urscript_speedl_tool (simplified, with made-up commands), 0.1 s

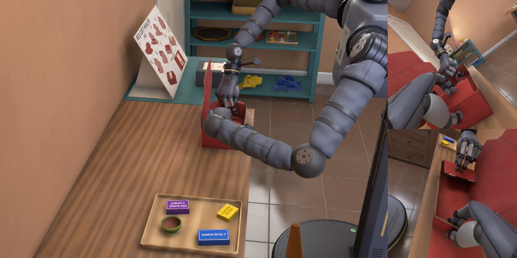R 156 932 1705, 21 98 -4, -51 7 -86, 0, tips 14 40 125, 24 51 124, 6 51 125, -10 43 56, -22 41 50. L 108 894 1496, 7 88 48, -14 48 -86, 43, tips 15 -19 124, 24 -75 125, 6 -78 125, -10 -40 64, -21 -39 58. Base. Camera 1763, 0 51 86, 100 0 0

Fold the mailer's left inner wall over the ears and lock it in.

right: speedl(in_tool([-0.006, 0.008, 0.005, -0.10, -0.14, 0.03]), a=5)
right: rq_move(255)
right: set_thumb([0.000, 0.000, 0.000])
right: set_index([0.000, 0.000, 0.000])
right: set_middle([0.000, 0.000, 0.000])
right: set_ring([0.000, 0.000, 0.000])
right: set_little([0.000, 0.000, 0.000])
left: speedl(in_tool([-0.007, 0.014, 0.022, -0.50, 0.01, 0.00]), a=5)
left: rq_move(189)
left: set_thumb([0.000, 0.000, 0.000])
left: set_index([-0.005, 0.011, 0.001])
left: set_middle([0.000, 0.000, 0.000])
left: set_ring([0.000, 0.000, 0.000])
left: set_little([0.000, 0.000, 0.000])
set_base([0.000, 0.000, 0.00])
